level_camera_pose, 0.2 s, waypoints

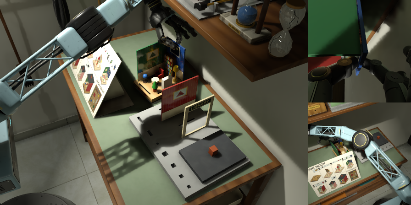R 98 765 1125, 48 76 -44, 76 -11 65, 0, tips 0 -14 175, 30 94 176, 0 9 177, -30 95 177. Base. Camera 973, 0 71 70, 100 0 0
R525691531548576456576489565000t500500500i500500500m500500500r500500500 B500500500

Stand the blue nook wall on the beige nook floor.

R525693530547578458576489564000t500517492m500473485 B501500500
